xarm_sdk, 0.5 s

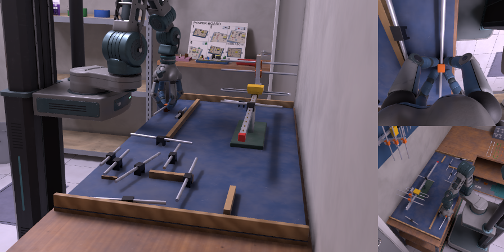R 302 164 40, -1 0 -100, -66 75 1, 24, tips 0 -21 157, 22 0 157, 0 22 157, -22 0 157. Base. Camera 696 -1388 445, -18 94 -29, 98 20 3
arm.set_servo_cartesian([302.4, 163.6, 40.5, 179.6, 0.0, -138.4])
arm.set_gripper_position(128)
arm.move_thumb(0.0, -20.9, 157.1)
arm.move_index(22.4, 0.0, 157.3)
arm.move_middle(0.0, 22.3, 157.4)
arm.move_ring(-22.0, 0.0, 156.8)
base.move(0.0, 0.0, 0.0)

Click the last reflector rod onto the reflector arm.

arm.set_servo_cartesian([303.7, 163.0, 47.6, 179.6, 0.0, -138.7])
arm.set_gripper_position(49)
arm.move_thumb(0.0, -15.1, 154.8)
arm.move_index(12.6, 0.0, 153.8)
arm.move_middle(0.0, 11.6, 153.6)
arm.move_ring(-14.4, 0.0, 153.5)
